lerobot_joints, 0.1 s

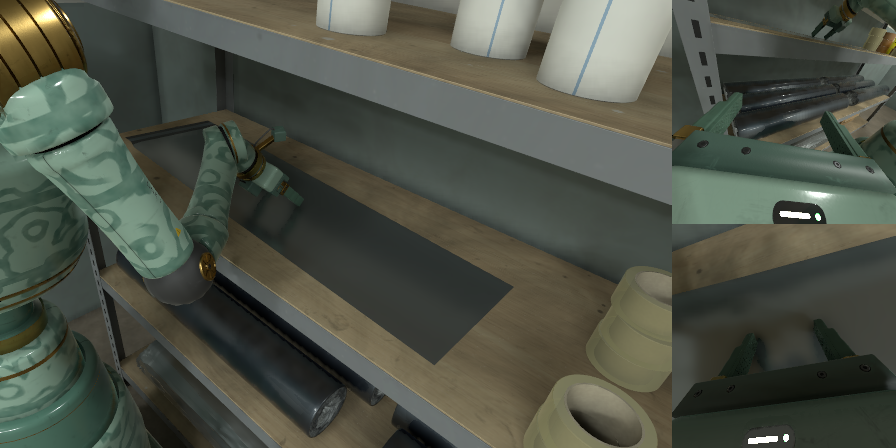R joints 21 14 -37 104 17 -89 -111, 528 -131 914, 72 -4 -70, -5 -100 0, 80. L joints -23 63 -62 87 23 83 137, 157 311 825, 82 -56 -11, -57 -82 -4, 110. Torso joints 400. Camera -99 -738 1397, 68 50 -54, 64 -76 11
{"right_j1.pos": 21.4, "right_j2.pos": 14.0, "right_j3.pos": -36.8, "right_j4.pos": 104.0, "right_j5.pos": 17.2, "right_j6.pos": -88.8, "right_j7.pos": -110.6, "right_grip.pos": 73, "left_j1.pos": -23.1, "left_j2.pos": 62.7, "left_j3.pos": -62.4, "left_j4.pos": 87.3, "left_j5.pos": 22.6, "left_j6.pos": 83.4, "left_j7.pos": 136.7, "left_grip.pos": 100, "t1.pos": 399.8}

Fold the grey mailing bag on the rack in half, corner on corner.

{"right_j1.pos": 20.5, "right_j2.pos": 17.0, "right_j3.pos": -37.4, "right_j4.pos": 106.1, "right_j5.pos": 20.4, "right_j6.pos": -86.6, "right_j7.pos": -113.5, "right_grip.pos": 73, "left_j1.pos": -23.1, "left_j2.pos": 62.7, "left_j3.pos": -62.4, "left_j4.pos": 87.5, "left_j5.pos": 22.7, "left_j6.pos": 83.2, "left_j7.pos": 136.7, "left_grip.pos": 100, "t1.pos": 399.6}
